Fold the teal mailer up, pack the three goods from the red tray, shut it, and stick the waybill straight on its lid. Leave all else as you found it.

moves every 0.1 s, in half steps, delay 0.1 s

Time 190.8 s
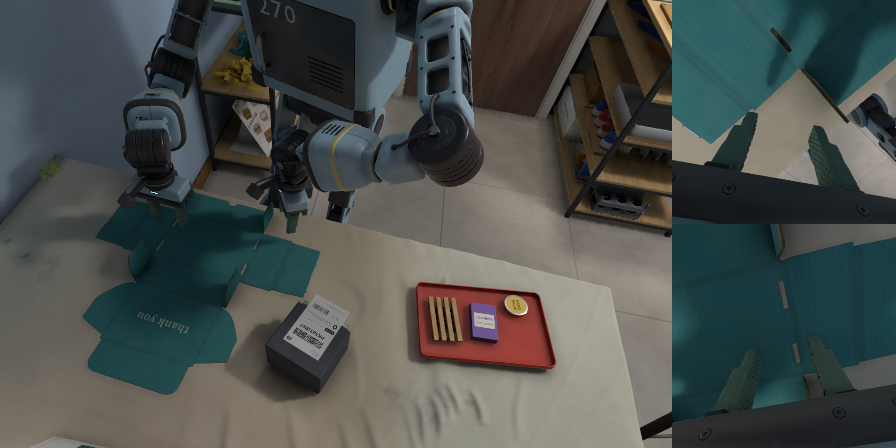C550 R420708419500600500404500529049e414661495 L487706421492600503469494595053e552616387

R548520474498498501527 L476514510493574492518e433488504
R546522484 L452512517496558493500
R545524490 L439510522498538497500
R527526496 L456506516499520498500
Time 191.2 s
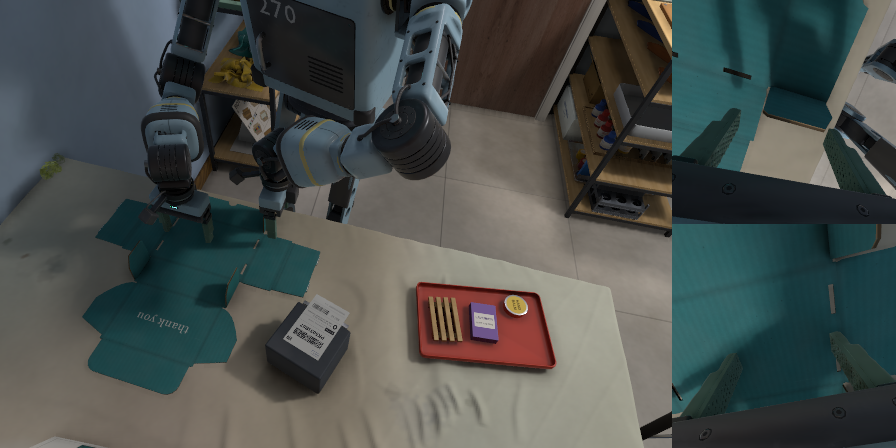C550 R432712413499600500404499528090e421661489 L479709423499600500523500597085e538614388

R510528497 L484502505
R502526499
R500524500 L500500500
R499522503
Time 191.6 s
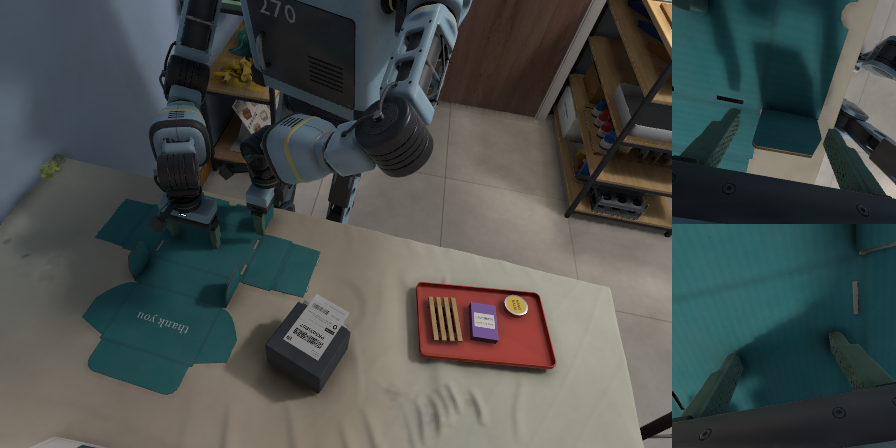C550 R434716412500600499404500528089e424661488 L476709424500600500529500596085e532615389

R499522503
hold
R499522503501502502500
hold
hold
